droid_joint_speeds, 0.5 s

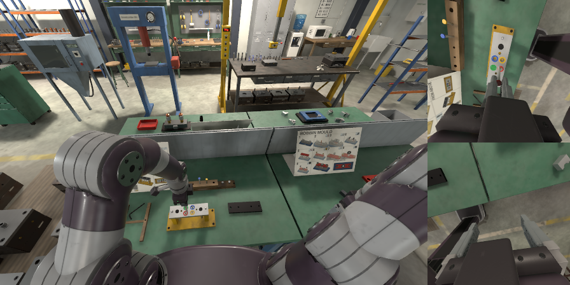R joints 60 14 21 105 0 40 -60, 239 -500 258, 0 0 -100, 0 -100 0, 94. L joints -15 1 31 121 1 26 -72, 323 117 229, 1 -1 -100, -100 -7 -1, 12. Torso joints 829. Base. Camera 24 -3 860, 72 -1 -69, -2 -100 0

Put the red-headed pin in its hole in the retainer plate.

[0.00, 0.00, 0.00, 0.00, 0.00, 0.00, 0.00, 0.00, 0.04, 0.01, 0.05, 0.03, 0.00, -0.09, -0.04, 1.00, 0.000, 0.000, 0.000, 0.000]
